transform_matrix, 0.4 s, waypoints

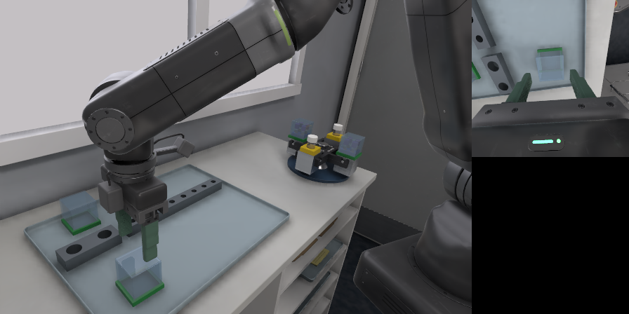R 276 521 927, 0 0 -100, -93 -37 0, 66. Base. Camera -130 561 1264, 81 -41 -42, -41 -91 8
matrix: 0.366 -0.931 0.001 0.276 -0.931 -0.366 -0.003 0.521 0.003 0.000 -1.000 0.927; gripper: 0.066
base: 0.000 0.000 0.000

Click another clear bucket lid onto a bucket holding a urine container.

matrix: 0.366 -0.931 0.001 0.275 -0.931 -0.366 -0.003 0.521 0.003 0.000 -1.000 0.867
